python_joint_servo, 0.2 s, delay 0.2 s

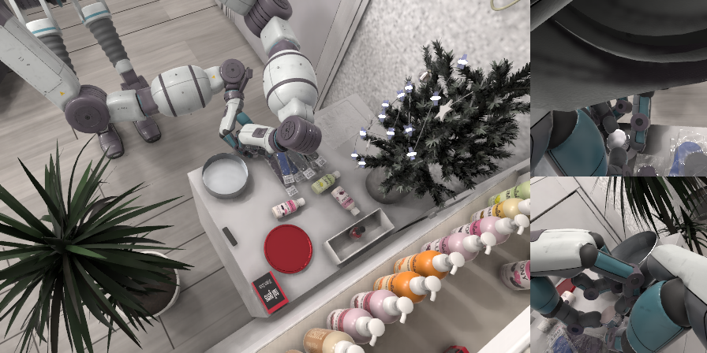R joints 69 -14 -78 77 -43 -106 165, 678 312 15, 89 24 -38, 25 -97 -2, 8, tips 22 38 153, 24 77 154, 9 56 79. L joints 83 44 -47 82 94 -112 -110, 688 309 21, 1 0 -100, 81 58 1, 10, tips 24 -36 133, 26 -78 135, 9 -55 80. Torso joints 295. Camera 1056 7 932, -28 29 -91, 52 85 11
right.servo_j([1.200, -0.240, -1.365, 1.341, -0.742, -1.851, 2.886])
right.gripper.move(0.008)
right.move_thumb(0.022, 0.038, 0.153)
right.move_index(0.024, 0.077, 0.154)
right.move_middle(0.009, 0.056, 0.079)
left.servo_j([1.454, 0.761, -0.816, 1.440, 1.640, -1.946, -1.922])
left.gripper.move(0.010)
left.move_thumb(0.024, -0.036, 0.133)
left.move_index(0.026, -0.078, 0.135)
left.move_middle(0.009, -0.055, 0.080)
torso.move(0.295)

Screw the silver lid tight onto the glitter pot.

right.servo_j([1.200, -0.241, -1.365, 1.337, -0.742, -1.852, 2.885])
right.gripper.move(0.000)
right.move_thumb(0.024, 0.067, 0.142)
right.move_index(0.028, 0.049, 0.143)
left.servo_j([1.561, 0.781, -0.998, 1.427, 1.683, -1.945, -2.059])
left.gripper.move(0.000)
left.move_thumb(0.026, -0.052, 0.126)
left.move_index(0.029, -0.061, 0.126)
